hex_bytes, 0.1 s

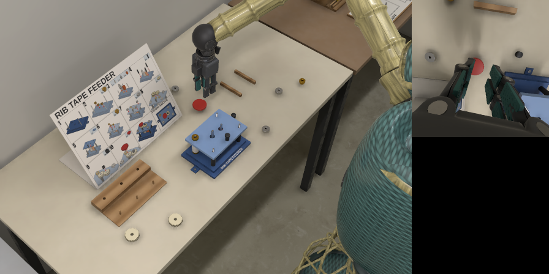R 3 1376 1328, 0 100 0, 65 1 -76, 32. Base. Camera 1486, 0 78 63, 100 0 0

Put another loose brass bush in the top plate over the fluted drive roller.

8EE74283C7F57F07E2B70800800800
